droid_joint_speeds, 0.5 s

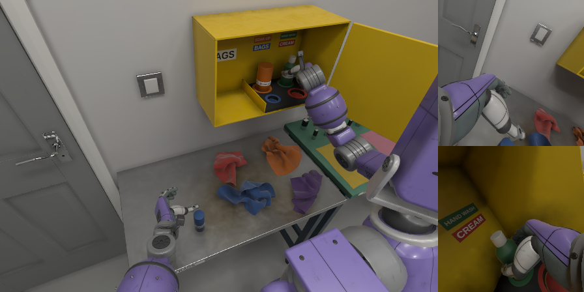R joints 87 12 -21 82 -16 -85 109, 745 -237 376, 87 15 -47, 17 -99 0, 41, tips 15 17 124, 21 72 125, 4 74 125, -13 72 122. L joints 115 102 -118 124 -17 -6 164, 450 316 172, 43 -75 -50, -87 -50 0, 80, tips 15 1 125, 21 -94 125, 4 -94 125, -13 -95 122. Torso joints 429. Base. Camera 29 384 824, 65 -29 -70, -38 -92 2

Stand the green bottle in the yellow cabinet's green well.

[-0.02, 0.00, 0.00, 0.01, -0.01, 0.01, 0.01, 0.73, 0.000, 0.000, 0.000, 0.000, 0.000, 0.000, 0.000, 0.000, 0.000, 0.000, 0.000, 0.000, 0.00, 0.00, 0.00, 0.00, 0.00, 0.00, 0.00, 0.16, 0.000, 0.000, 0.000, 0.000, 0.000, 0.000, 0.000, 0.000, 0.000, 0.000, 0.000, 0.000, 0.000, 0.000, 0.000, 0.000]
